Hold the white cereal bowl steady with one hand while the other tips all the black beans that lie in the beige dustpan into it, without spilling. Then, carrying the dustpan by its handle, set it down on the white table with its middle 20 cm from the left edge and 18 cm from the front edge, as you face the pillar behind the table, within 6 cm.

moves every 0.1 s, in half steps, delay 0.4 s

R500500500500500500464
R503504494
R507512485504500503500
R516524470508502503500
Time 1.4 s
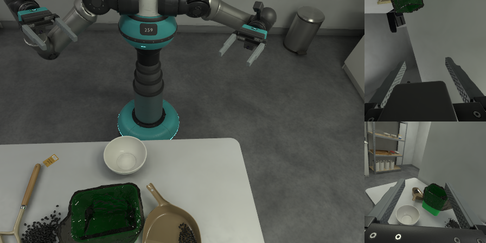C553 R429628409570506429431483430080e386689473 L551633412446507416583487445080e592671514

R524534456509502506500
R533548441511502508500
R541558432515504509500
R549564434516504511500
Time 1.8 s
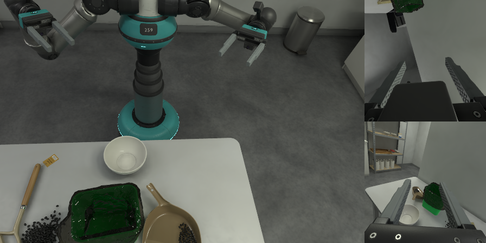C553 R431631406570509429431484429048e386689473 L551633412446507416583487445080e592671514

R552566436516504511500
R556568441516506511500
R557570445516506511500e516492458
R559572446518504511500e527500450
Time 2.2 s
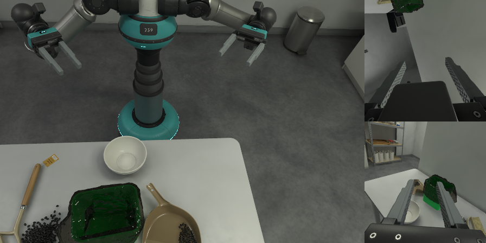C553 R438641394568519429431487429044e385687471 L551633412446507416583487445080e592671514

R560572448518504511500e538504446
R562572450518504511500
R562570452516504511500
R562572452516504511500
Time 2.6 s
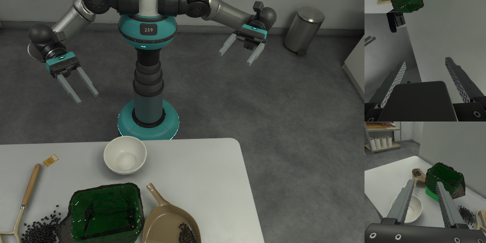C553 R452658379563536431429490430044e388684461 L551633412446507416583487445080e592671514

R563572455516504511500
R563572457518504511500
R563572457518504511500
R563574457516504511500
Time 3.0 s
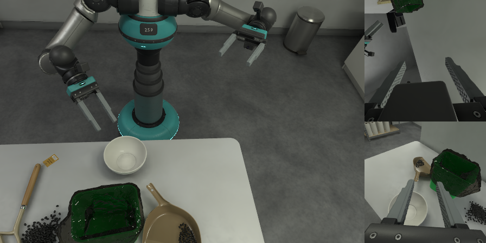C553 R465674368558550435428494431044e398686449 L551633412446507416583487445080e592671514

R561574458516506511500
R559574458516506511500
R559576458516504511500
R554572461515502509500
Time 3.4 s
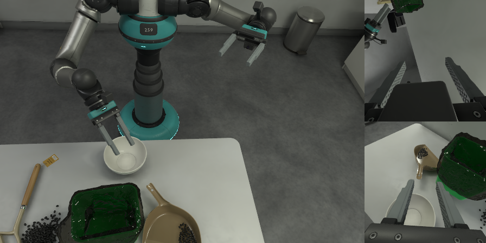C553 R477688359552561441427496432044e408686442 L551633412446507416583487445080e592671514

R545562466513502506500
R534548472509504506500
R522532482
R510518490
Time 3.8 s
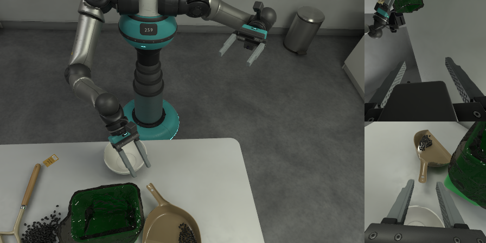C553 R490704350545572448425499434044e424685434 L551633412446507416583487445080e592671514

R505506497500500500500
hold
hold
R500500498
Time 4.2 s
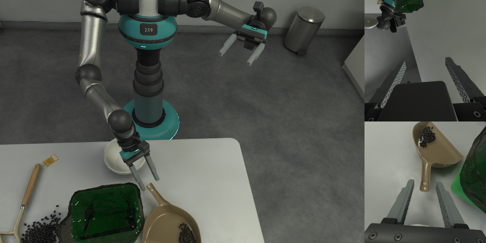C553 R496714344542577451424500435044e435681430 L551633412446507416583487445080e592671514

R503504494
R508510489
R513520482500502500500
R518526477
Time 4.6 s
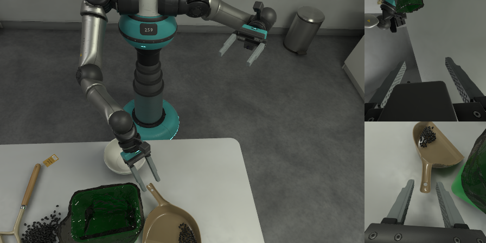C553 R496714344541577451424500435044e436681430 L551633412446507416583487445080e592671514

R521530473
R523534474
R518530479
R513524484500502500500
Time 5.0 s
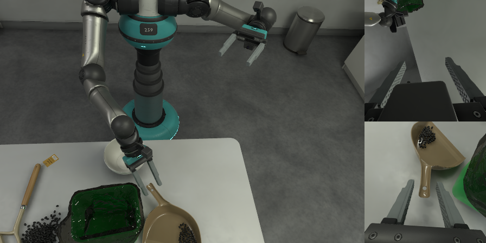C553 R499718341541577451423500436044e441679429 L551633412446507416583487445080e592671514

R508516489
R505508495
hold
hold
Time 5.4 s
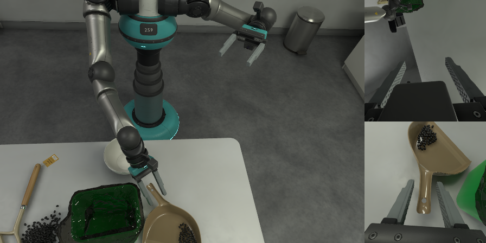C553 R503725336541577451423500436044e450673426 L551633412446507416583487445080e592671514

hold
hold
R500500500500500500460
R500500500500500500460
R500500500500500500461
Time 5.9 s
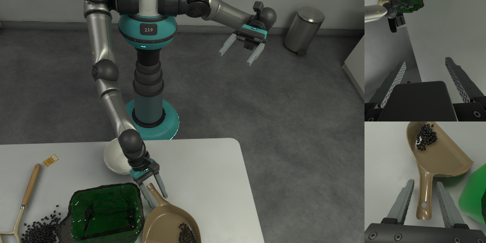C553 R504726335541577451423500436044e452672426 L551633412446507416583487445080e592671514

hold
hold
hold
hold
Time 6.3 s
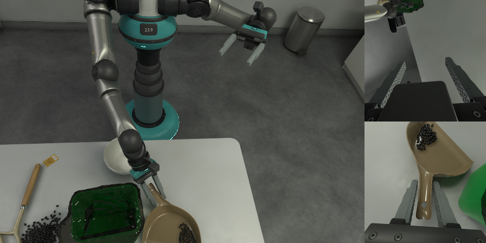C553 R504726335541577451423500436022e452672426 L551633412446507416583487445080e592671514

Le496514489
Le493522482
L500500500500500500460e491524480
R500498500498500502500 L494504499500502498500
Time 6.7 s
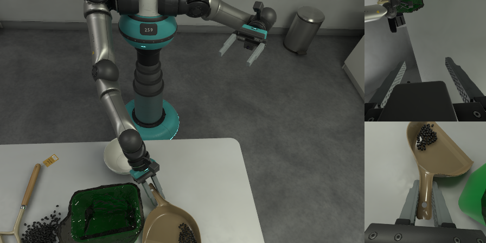C553 R504726335541577451423500436021e452672426 L551633412446507416583487445080e592671514

R500494502 L489508496499506494500
R500488512495496503500 L481514492497510485500
R500484522493492505500 L473520491493514480500
R495480536491488506500e458546521 L464526487493518474500
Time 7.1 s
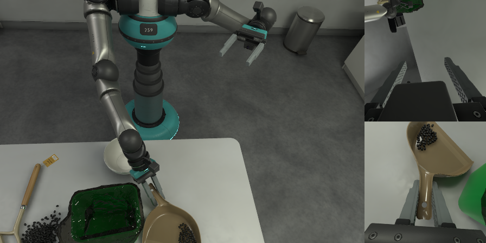C553 R503726335541577450423500436021e452672426 L551633412446507416583486445072e591675511

R495476548491484506500 L460532485493522470500
R492476555491480506500 L460534485493522470500
R489476561489476504500 L460534487493522470500
R484474566491474504500 L458534484491522470500
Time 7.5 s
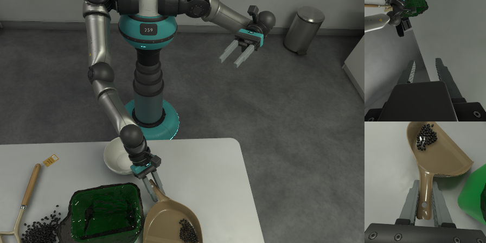C553 R503722340540576449427493432021e445679429 L545638410439513422573473438040e592673508

R477470571493470505500 L458534484491522470500
R466466573493466503500 L460534485491522470500
R456464573496462499500 L462534485493522470500
R448466564500462500500 L464534485493522470500e506470456
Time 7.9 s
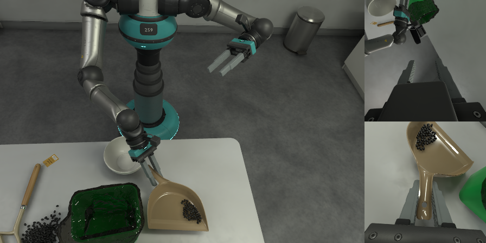C553 R501717353545574450439485422021e432687435 L536645406430523432553454429040e596666502

R442468552502466500500 L466534486493520470500e494506444
R431470542500466498500 L462534487493522470500
R421472534500468498500 L462536487493522470500
R414476525500470498500e443478520 L462536485493522470500
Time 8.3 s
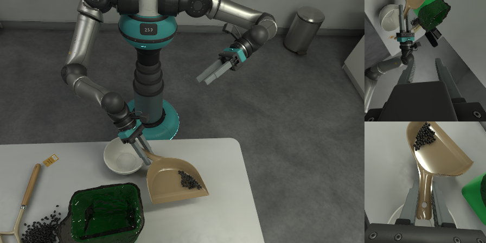C553 R492710368555573460461481410021e415687439 L528653403426536443529440425040e598657494

R410478516500472498500e450478519 L464538483493522470500
R405482507500476498500e457474514 L464538483493522470500
R406486501500480500500 L466538486491522470500
R407490497500484500500 L466536486491522470500
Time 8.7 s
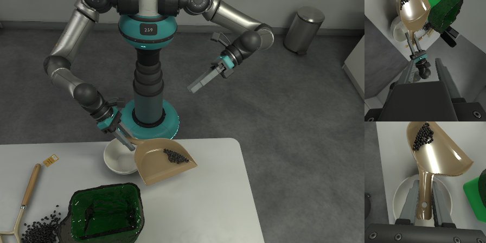C553 R475704377563573475484481403021e401683444 L520661400427549453502432426040e594662480

R406490493500486500500 L466538484493522470500
R404492491500488502500 L468538484494522468500
R404492489499492504500 L470538484492522468500
R404490491499494508500 L470540484491522470500
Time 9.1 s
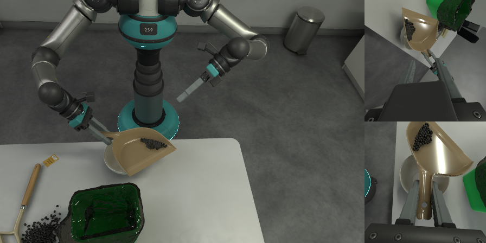C553 R458701378566573484498481402021e394678447 L513668397431561460478430432040e589665470

R404490491498494512500 L470540484493522470500
R412490492498496512500 L473540483493522470500
R422492494498500510500 L473540483491522470500
R442494495498500510500 L475540483491522470500
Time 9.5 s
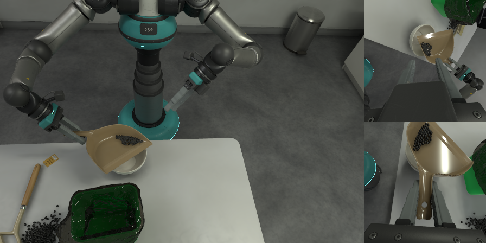C553 R436699376566574490506481402021e388672448 L506676394441573467451435442040e582665458

R462496497 L477540483491522470500
R482498497500500502500 L479542482491522470500
L479542482491522470500
R500500500 L481544482493520470500
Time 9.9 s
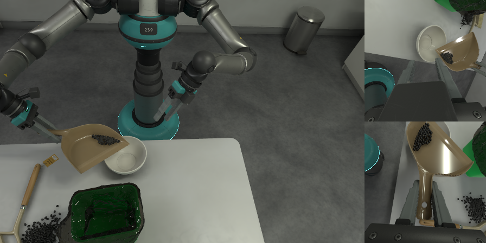C553 R417697375559580490511480403021e385665447 L499686389455585472426447458040e572664447

L483546483493520470500
L485546483493520472500
L487544483492518476500
L492536486495512483500
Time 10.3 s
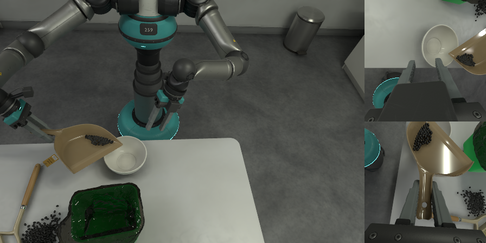C553 R415697375558581490511480403021e385664447 L495695386468591472412461473040e565663442

L496526491498508489500
L497514495
L498506498
hold
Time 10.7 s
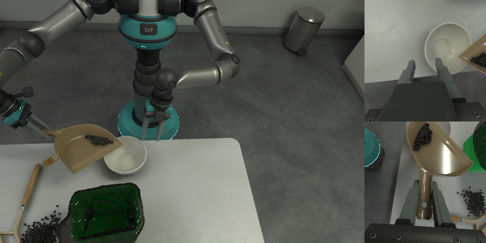C553 R415697375558581490511480403021e385664447 L492705382483594471403479488040e556663437

hold
L498506500
R502500498500500502500 L496514497
R506502499 L493528493
